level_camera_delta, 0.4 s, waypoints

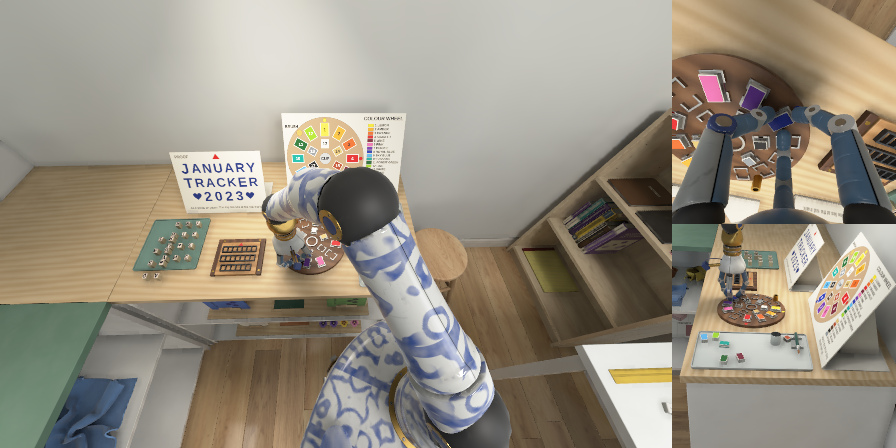R -134 713 361, 1 100 0, -99 1 12, 24, tips 0 -20 146, 16 9 145, -19 10 146. Base. Camera 745, 0 82 57, 100 0 0

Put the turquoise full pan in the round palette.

R527484500500506500505t500498500i503502501m499501501 B500500500
